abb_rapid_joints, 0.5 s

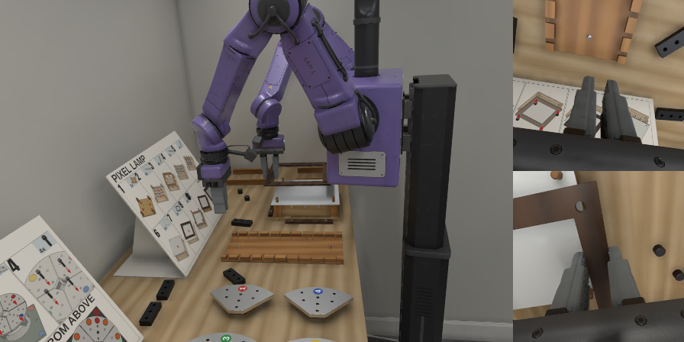R joints 144 7 46 124 120 50 -38, 343 -31 115, 0 0 -100, 99 17 0, 24. L joints 165 20 4 132 -23 -44 48, 382 259 130, 0 0 -100, -17 99 0, 12. Torso joints 777. Base. Camera -39 1061 531, 35 -88 -33, -94 -34 -8
T_ROB_R: MoveAbsJ [143.7,6.9,46.0,124.0,120.2,50.1,-37.7], vmax, fine, tool0;
T_ROB_R: g_MoveTo 24.1;
T_ROB_L: MoveAbsJ [164.5,20.4,3.6,131.8,-23.2,-44.4,47.8], vmax, fine, tool0;
T_ROB_L: g_MoveTo 11.9;
Set_torso [776.8];
Set_base [0.0,0.0,0.0];

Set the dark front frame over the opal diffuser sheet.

T_ROB_R: MoveAbsJ [142.7,-3.2,53.7,125.5,120.8,44.5,-22.9], vmax, fine, tool0;
T_ROB_R: g_MoveTo 0.5;
T_ROB_L: MoveAbsJ [164.4,20.4,3.7,131.8,-23.2,-44.3,47.8], vmax, fine, tool0;
Set_base [0.2,0.0,0.0];
